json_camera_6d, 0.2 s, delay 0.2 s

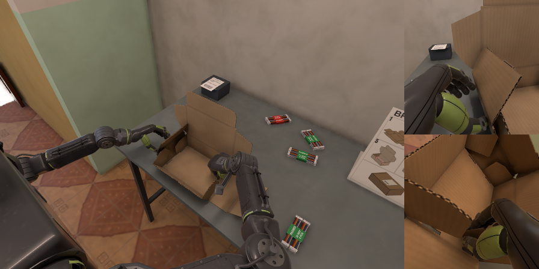R 69 159 899, 17 56 81, -75 -46 48, 0, tips 17 41 123, 20 53 125, 5 50 123, -12 46 121, -28 50 109. L -155 38 947, 68 58 45, -48 81 -33, 51, tips 19 -13 125, 21 -80 126, 4 -79 126, -12 -79 122, -28 -82 110. Base. Camera 759, 0 -72 -70
{"right": {"position": [0.069, 0.159, 0.899], "rotation": [-0.638, 0.690, -0.343, -0.751, -0.458, 0.475], "gripper": 0.000, "thumb": [0.017, 0.041, 0.123], "index": [0.020, 0.053, 0.125], "middle": [0.005, 0.050, 0.123], "ring": [-0.012, 0.046, 0.121], "little": [-0.028, 0.050, 0.109]}, "left": {"position": [-0.155, 0.038, 0.947], "rotation": [0.554, -0.011, -0.833, -0.478, 0.815, -0.329], "gripper": 0.051, "thumb": [0.019, -0.013, 0.125], "index": [0.021, -0.080, 0.126], "middle": [0.004, -0.079, 0.126], "ring": [-0.012, -0.079, 0.122], "little": [-0.028, -0.082, 0.110]}, "base": [0.000, 0.000, 0.000]}

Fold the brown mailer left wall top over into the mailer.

{"right": {"position": [0.068, 0.171, 0.907], "rotation": [-0.636, 0.686, -0.354, -0.753, -0.450, 0.480], "gripper": 0.000, "thumb": [0.021, 0.080, 0.099], "index": [0.019, 0.030, 0.113], "middle": [0.005, 0.043, 0.119], "ring": [-0.012, 0.044, 0.120], "little": [-0.028, 0.050, 0.109]}, "left": {"position": [-0.148, 0.041, 0.942], "rotation": [0.542, 0.000, -0.841, -0.495, 0.808, -0.319], "gripper": 0.052, "thumb": [0.019, -0.012, 0.125], "index": [0.021, -0.079, 0.126], "middle": [0.004, -0.079, 0.126], "ring": [-0.012, -0.079, 0.122], "little": [-0.028, -0.082, 0.110]}, "base": [0.000, 0.000, 0.000]}
